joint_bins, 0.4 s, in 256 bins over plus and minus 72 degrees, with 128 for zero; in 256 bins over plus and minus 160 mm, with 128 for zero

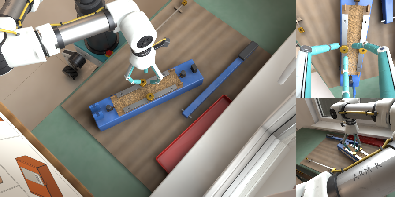R joints 138 57 -121 126 109 -81 120, 506 -244 129, 1 1 -100, 54 -84 0, 38, tips 0 -25 199, 21 13 199, -22 13 199. Torso joints 242. Base. Camera 818 -594 1136, -24 27 -93, 82 57 -5

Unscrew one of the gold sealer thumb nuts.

128 129 128 129 127 128 130 55 128 128 128 128 128 128 128 128 128 128 128 128 128
